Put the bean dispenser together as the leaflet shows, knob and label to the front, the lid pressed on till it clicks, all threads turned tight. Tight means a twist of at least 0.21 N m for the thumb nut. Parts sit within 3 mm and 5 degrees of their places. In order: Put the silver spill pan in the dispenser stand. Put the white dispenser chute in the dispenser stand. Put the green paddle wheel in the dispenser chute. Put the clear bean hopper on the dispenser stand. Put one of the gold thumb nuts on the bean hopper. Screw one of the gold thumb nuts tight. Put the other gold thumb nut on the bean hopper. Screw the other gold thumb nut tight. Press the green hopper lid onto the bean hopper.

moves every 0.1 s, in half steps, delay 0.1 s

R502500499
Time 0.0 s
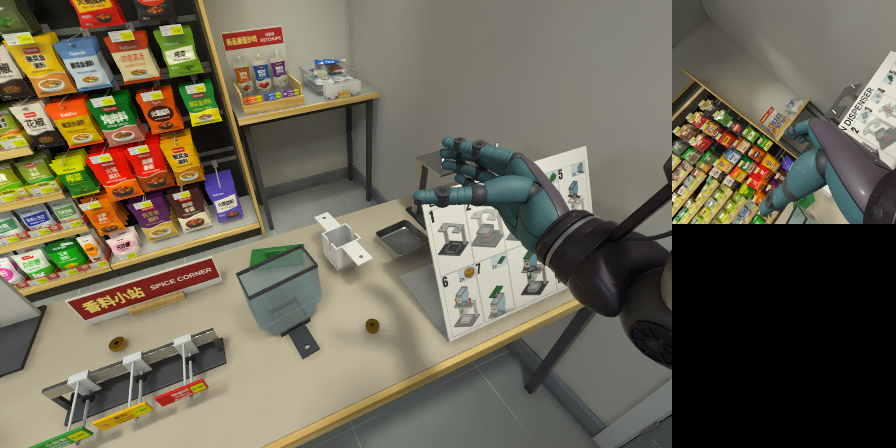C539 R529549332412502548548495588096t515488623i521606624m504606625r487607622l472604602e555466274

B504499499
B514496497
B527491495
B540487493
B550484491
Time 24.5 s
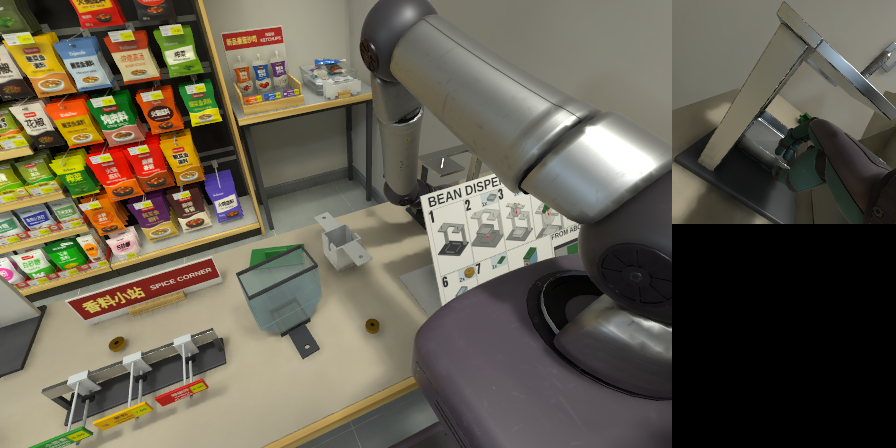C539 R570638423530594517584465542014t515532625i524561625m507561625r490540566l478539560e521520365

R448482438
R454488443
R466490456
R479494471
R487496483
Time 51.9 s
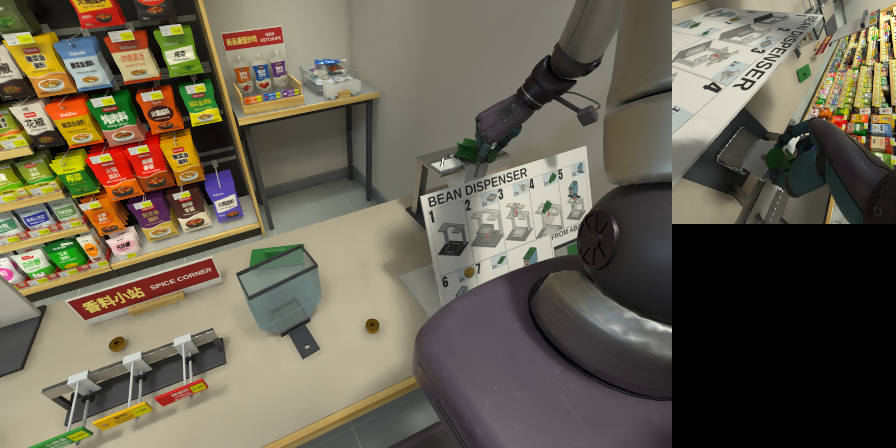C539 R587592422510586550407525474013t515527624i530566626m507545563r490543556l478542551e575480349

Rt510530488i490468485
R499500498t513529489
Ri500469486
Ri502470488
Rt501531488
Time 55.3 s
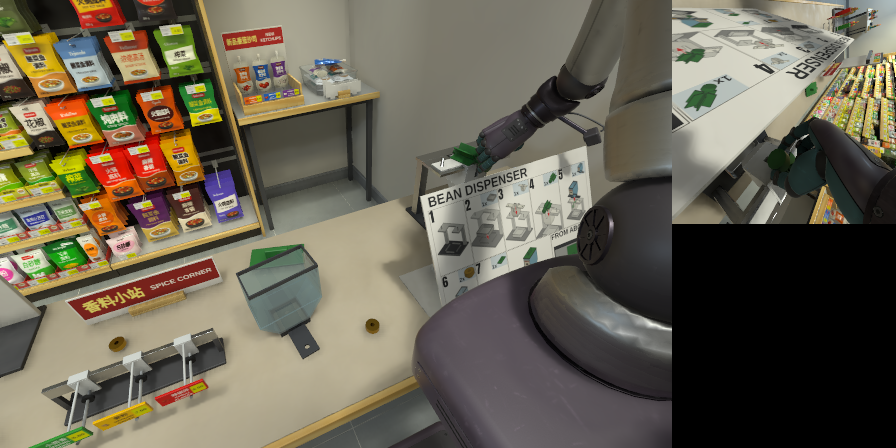C539 R587599422495580560414527456015t516527624i521568626m507545563r490543556l479541552e582484353

Rl502498502
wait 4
R501498498499502502500
R501500498497506505500
R501500498496512507500
R499498498495516510500
R499498498493518512500
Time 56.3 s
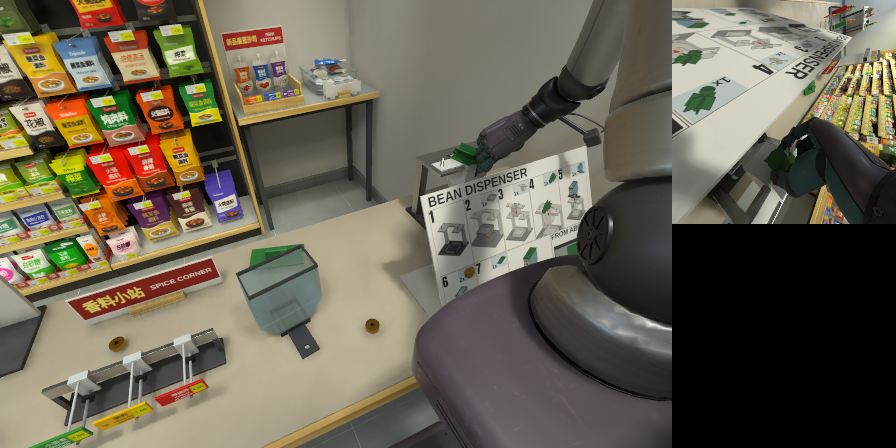C539 R588599422494580559412524459015t516527624i521568626m507545563r490543556l480538554e582485353

R499500498494518514500
R499500498494518514500
R499498498494518514500
R499498498493516512500
R499498498495512510500
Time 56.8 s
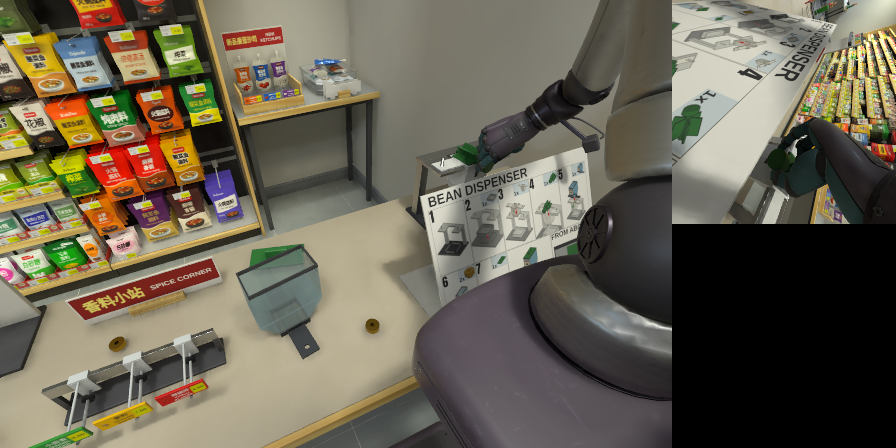C539 R587599422494583556406514469015t516527624i521568626m507545563r490543556l480538554e584486354

R499498498498508507500
hold
hold
hold
R499498498500500500500
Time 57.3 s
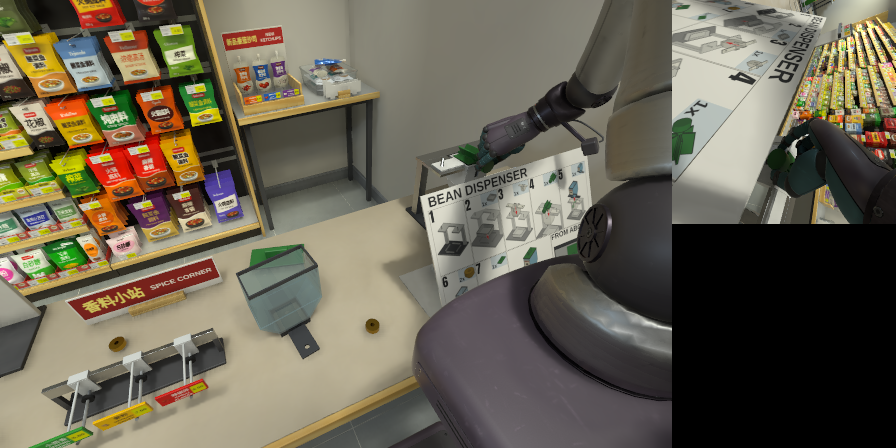C539 R587599422493584554404509475015t516527624i521568626m507545563r490543556l480538554e585486354

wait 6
R499502496502502499500
R499506496506502498500
R498510494508502498500
R499512496508500498500
R499512496506500498500
R499514498
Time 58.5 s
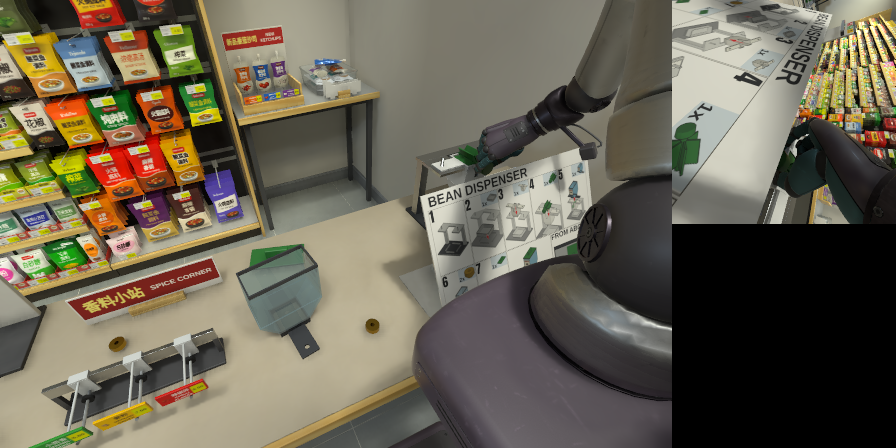C539 R587601421495582557404511476015t516527624i521568626m507545563r490543556l480538554e586486354

R501514498
R501514498
R499514498
R499512496
R499512496
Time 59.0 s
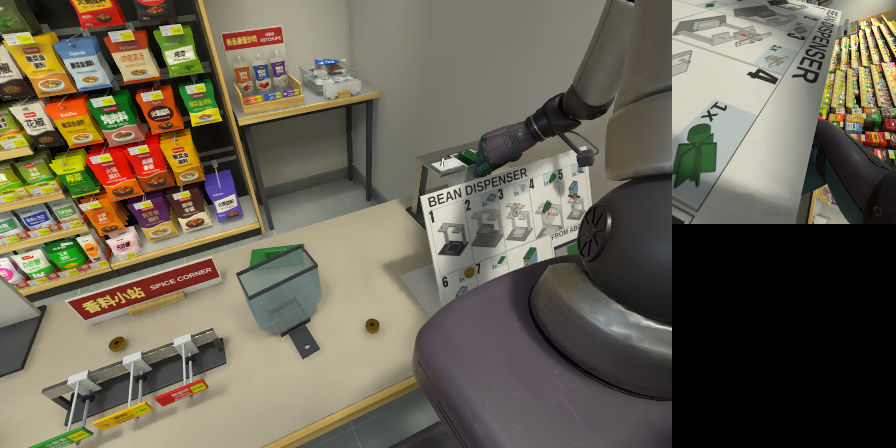C539 R587604421495581558404511476015t516527624i521568626m507545563r490543556l480538554e586488355

R499512496
R499514498
R499514498e512510505
R501514498
R501512498
